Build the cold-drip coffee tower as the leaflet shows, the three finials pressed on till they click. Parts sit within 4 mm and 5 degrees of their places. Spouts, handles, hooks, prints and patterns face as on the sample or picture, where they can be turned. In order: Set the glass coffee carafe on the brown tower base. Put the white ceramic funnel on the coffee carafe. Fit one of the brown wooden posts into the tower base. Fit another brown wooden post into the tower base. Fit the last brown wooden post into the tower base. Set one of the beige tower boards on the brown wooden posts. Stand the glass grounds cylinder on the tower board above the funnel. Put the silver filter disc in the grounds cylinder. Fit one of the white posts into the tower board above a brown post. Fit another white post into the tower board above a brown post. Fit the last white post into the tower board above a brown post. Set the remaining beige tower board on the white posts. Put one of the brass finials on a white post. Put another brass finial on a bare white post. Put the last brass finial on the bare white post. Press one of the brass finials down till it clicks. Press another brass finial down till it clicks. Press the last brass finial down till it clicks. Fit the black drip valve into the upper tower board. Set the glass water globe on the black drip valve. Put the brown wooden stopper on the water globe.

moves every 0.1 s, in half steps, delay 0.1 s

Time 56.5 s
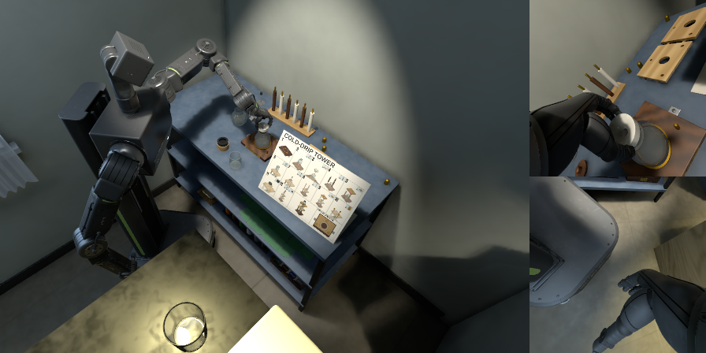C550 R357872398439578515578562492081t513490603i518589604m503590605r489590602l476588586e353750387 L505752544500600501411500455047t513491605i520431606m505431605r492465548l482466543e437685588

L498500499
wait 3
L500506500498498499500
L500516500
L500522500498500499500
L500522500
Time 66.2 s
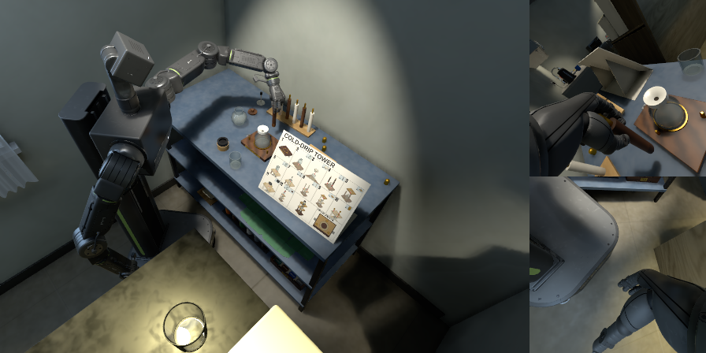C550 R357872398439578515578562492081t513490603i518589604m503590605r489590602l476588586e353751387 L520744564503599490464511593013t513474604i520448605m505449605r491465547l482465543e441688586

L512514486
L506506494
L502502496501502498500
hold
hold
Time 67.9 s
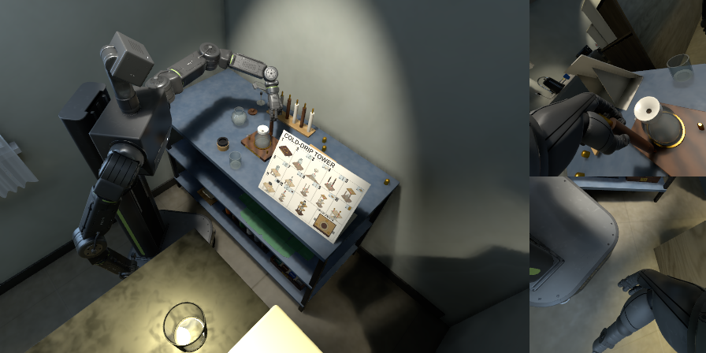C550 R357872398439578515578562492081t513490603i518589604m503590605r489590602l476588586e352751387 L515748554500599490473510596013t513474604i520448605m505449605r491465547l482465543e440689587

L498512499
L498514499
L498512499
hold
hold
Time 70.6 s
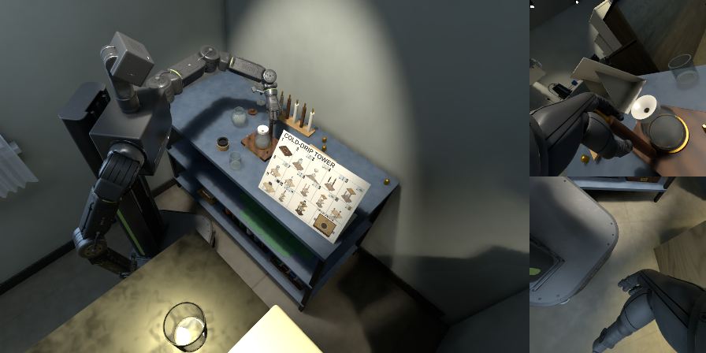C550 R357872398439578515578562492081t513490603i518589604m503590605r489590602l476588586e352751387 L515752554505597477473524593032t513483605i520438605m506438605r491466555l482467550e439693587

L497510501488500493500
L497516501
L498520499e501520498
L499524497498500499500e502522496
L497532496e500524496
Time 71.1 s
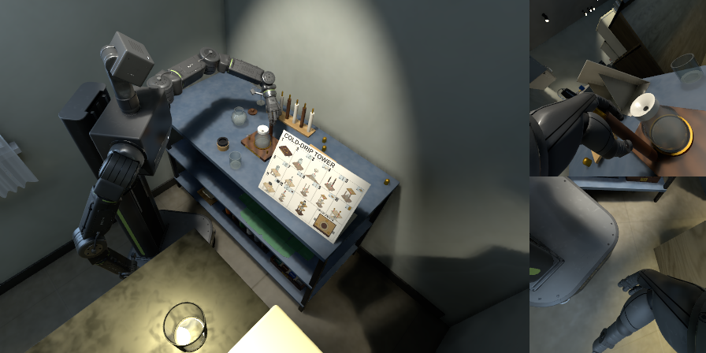C550 R357872398439578515578562492081t513490603i518589604m503590605r489590602l476588586e352751387 L515754554509595471474531592032t513483605i520438605m506438605r491466555l482467550e439696587

L498536499
L498542499
L500538500
hold
hold
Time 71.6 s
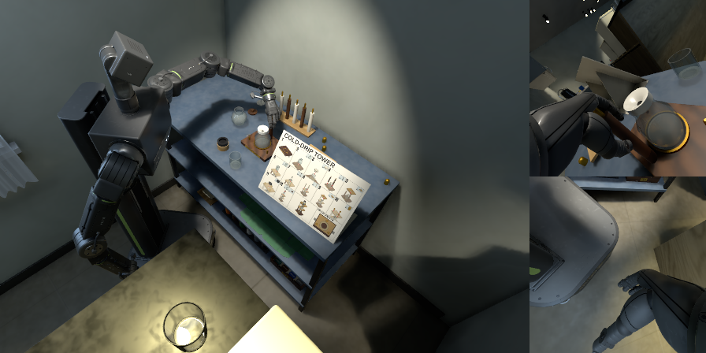C550 R357872398439578515578562492081t513490603i518589604m503590605r489590602l476588586e353750387 L515758554509595470474532591032t513483605i520438605m506438605r491466555l482467550e439699586

hold
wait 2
L500516500e496512500
L500504500e492510502
L500490500i500500499
L500472500
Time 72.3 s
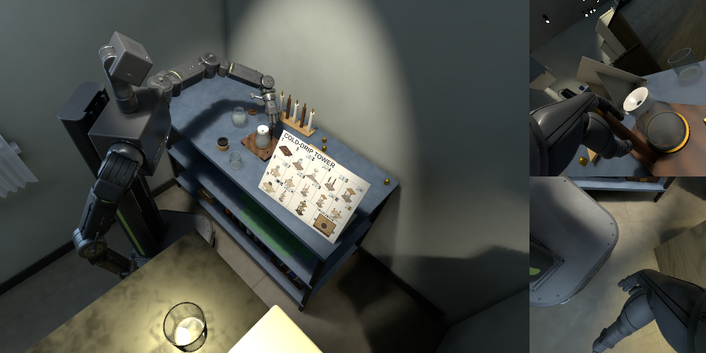C550 R357872398439578515578562492081t513490603i518589604m503590605r489590602l476588586e353751387 L515758554509595470474531591032t513483605i520438605m506438605r491466555l482467550e438700587

L500454500
L498440499
L496434498i500500501
L498434499
L500436500
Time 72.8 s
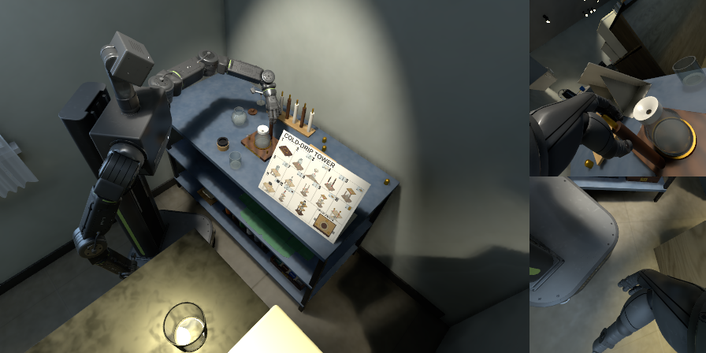C550 R357872398439578515578562492081t513490603i518589604m503590605r489590602l476588586e353750387 L515750554509595471474531592032t513483605i520438605m506438605r491466555l482467550e437697588

L498438499
L500440500499496502500
L505446512501486503500
L513452526503474504500
L523464542504464505500
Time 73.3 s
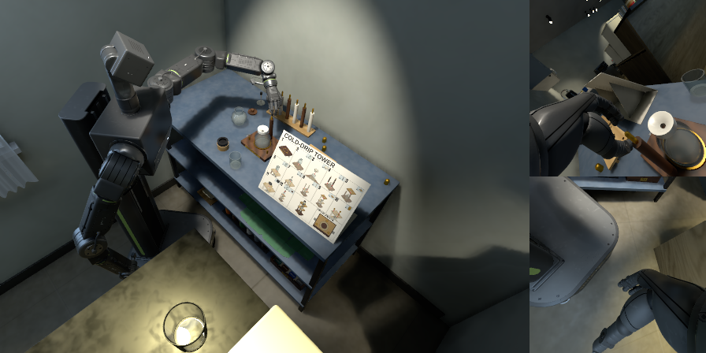C550 R357872398439578515578562492081t513490603i518589604m503590605r489590602l476588586e353750387 L515736555509595471470530590032t513483605i520438606m506438605r491466555l482467550e434693590

L531472556506458506500
L534480562508454507500
L537482566508454507500
L537486566506454506500e501486503
L537490566506454506500
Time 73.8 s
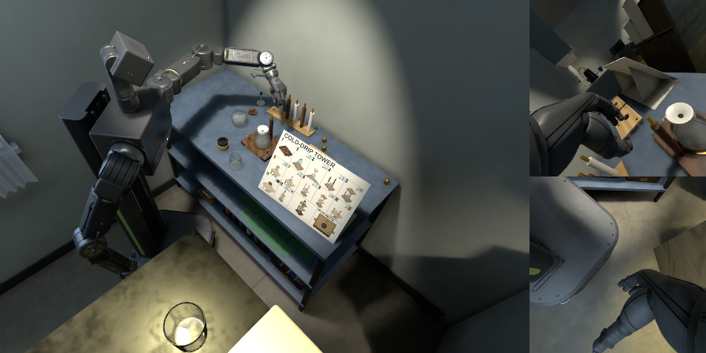C550 R357872398439578515578562492081t513490603i518589604m503590605r489590602l476588586e353750387 L521732566512597478445525580032t513483605i520438606m506438605r491466555l482467550e433691591

L537494566506454506500
L537496566508454507500
L537498566508454507500
L537502566508454507500
L538506564508454507500
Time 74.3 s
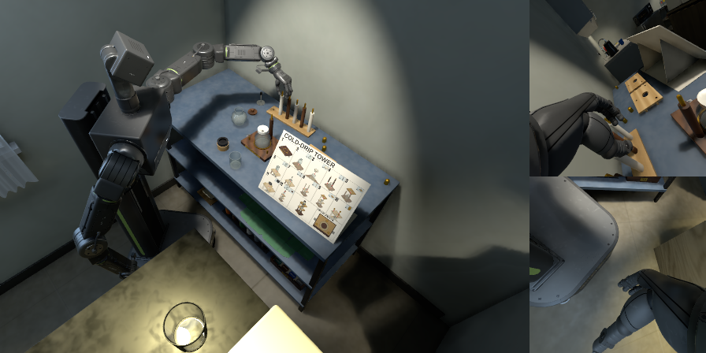C550 R357872398439578515578562492081t513490603i518589604m503590605r489590602l476588586e353750387 L530731582513598487419518556032t513483605i520438606m506438605r491466555l482467550e435689589

L538512564508454507500
L536520559509456505500
L529528550509458505500
L520530534507466504500
L512526520505476503500
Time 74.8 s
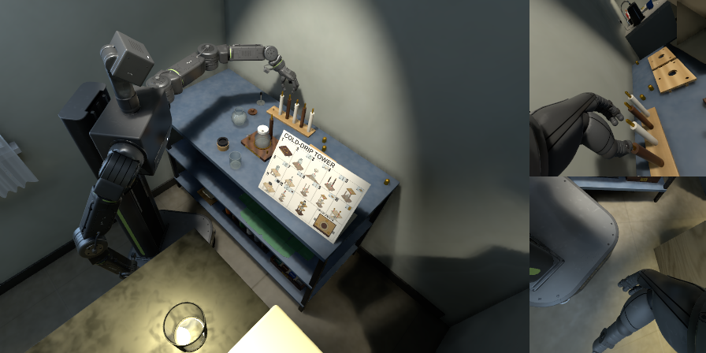C550 R357872398439578515578562492081t513490603i518589604m503590605r489590602l476588586e353750387 L538735595511599495405512529032t513483605i520438606m506438605r491466555l482467550e440690586

L504520509504486502500
L501512503502492501500
hold
hold
hold
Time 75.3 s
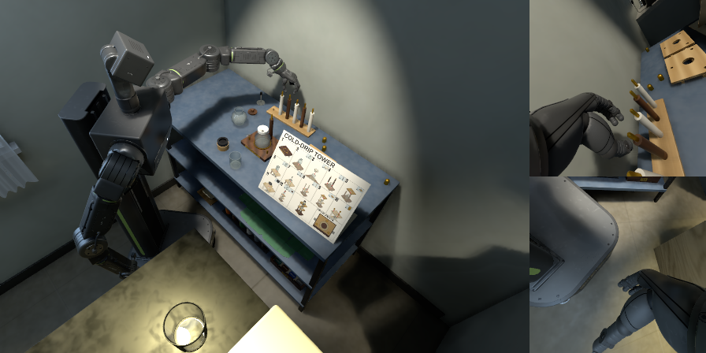C550 R357872398439578515578562492081t513490603i518589604m503590605r489590602l476588586e353750387 L539738597510599498403510520032t513483605i520438606m506438605r491466555l482467550e441690586

hold
hold
L496512498
L496528498
L496546498
L498556499e507514495
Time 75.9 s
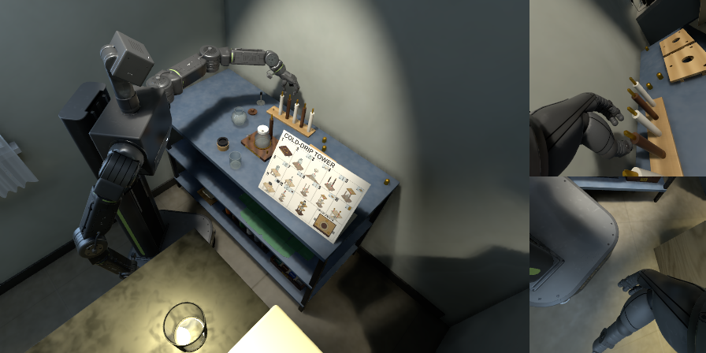C550 R357872398439578515578562492081t513490603i518589604m503590605r489590602l476588586e353750387 L539742597510599498403510520032t513483605i520438606m506438605r491466555l482467550e441692586

L499562497
L498562499
L498554499
L498542499
L498528499
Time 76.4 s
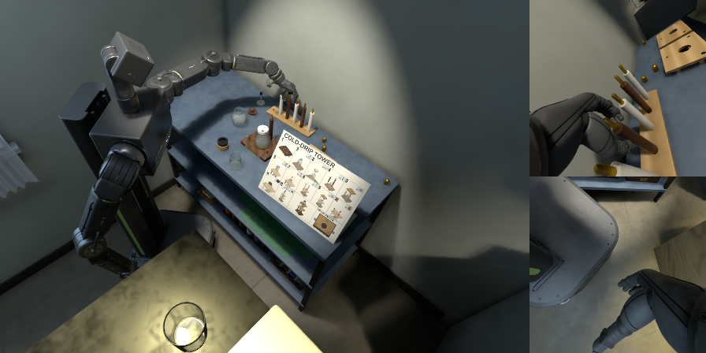C550 R357872398439578515578562491081t513490603i518589604m503590605r489590602l476588586e352751387 L539754597510599498403510520032t513483605i520438606m506438605r491466555l482467550e443695585

L498514499
hold
hold
L498500499
hold
hold
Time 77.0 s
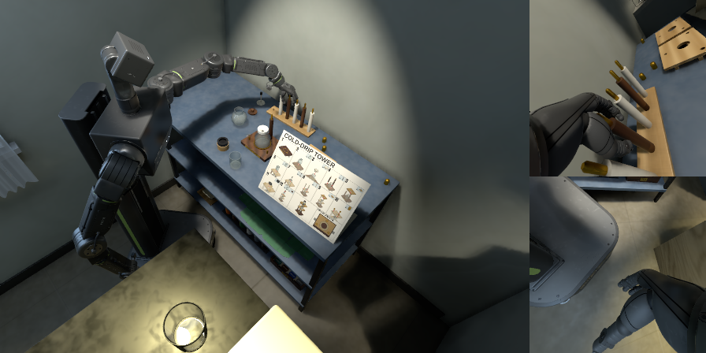C550 R357872398439578515578562492081t513490603i518589604m503590605r489590602l476588586e352751387 L539757597510599498403510520032t513483605i520438606m506438605r491466555l482467550e444697584

hold
Lt500497500i500504500m500503500
Lt500495500i500506500m500505500
Lt500495500i500506500
Lt500495500i500506500m500505500
Lt500496500i500506500m500505500
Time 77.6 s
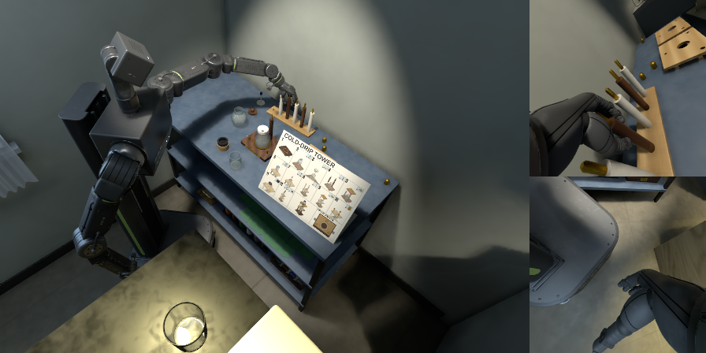C550 R357872398439578515578562492081t513490603i518589604m503590605r489590602l476588586e352751387 L539757597510599498403510520023t513479605i520444606m506443605r491466555l482467550e444697584

Lt500496500i500506500m500505500
Lt500496500i500506500m500505500
Lt500501500i500501499m500505500
Lt500497499i499503499m500501499
Lt501491498i499504499m500502499r500500499l500500499
